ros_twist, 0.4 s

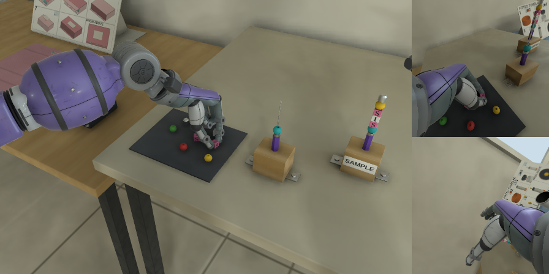R 488 -339 334, 78 61 12, 62 -78 -10, 96, tips 15 -12 123, 21 106 124, 4 106 125, -13 107 122. L 667 -37 18, -18 -32 -93, -91 40 3, 2, tips 15 -33 124, 16 -56 126, 6 -44 71, -10 -40 63. Camera 130 -214 500, 72 26 -64, 32 -95 -3

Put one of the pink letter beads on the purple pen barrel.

right_twist: {linear: {x: 0.000, y: 0.000, z: 0.000}, angular: {x: 0.00, y: 0.00, z: 0.00}}
right_gripper: {position: 0.096}
right_thumb: {thumb_x: 0.000, thumb_y: 0.000, thumb_z: 0.000}
right_index: {index_x: 0.000, index_y: 0.000, index_z: 0.000}
right_middle: {middle_x: 0.000, middle_y: 0.000, middle_z: 0.000}
right_ring: {ring_x: 0.000, ring_y: 0.000, ring_z: 0.000}
left_twist: {linear: {x: 0.000, y: 0.000, z: 0.020}, angular: {x: 0.00, y: 0.00, z: 0.00}}
left_gripper: {position: 0.000}
left_thumb: {thumb_x: 0.000, thumb_y: 0.000, thumb_z: 0.000}
left_index: {index_x: 0.000, index_y: 0.000, index_z: 0.000}
left_middle: {middle_x: 0.000, middle_y: 0.000, middle_z: -0.006}
left_ring: {ring_x: 0.000, ring_y: -0.003, ring_z: -0.004}
